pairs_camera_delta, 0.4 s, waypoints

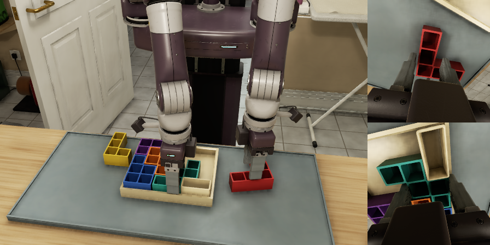R -18 130 854, 1 82 57, -16 57 -81, 66. L 164 105 854, -1 82 57, -10 -57 82, 44. Base. Camera 650, -1 -82 -57

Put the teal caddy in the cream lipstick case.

R: position x=+0 y=+2 z=+1 rotation rx=-0.2 ry=+0.0 rz=-0.1 grip=+14 | L: position x=+0 y=+6 z=+3 | base forward=+0 left=+0 turn_left=+0.0
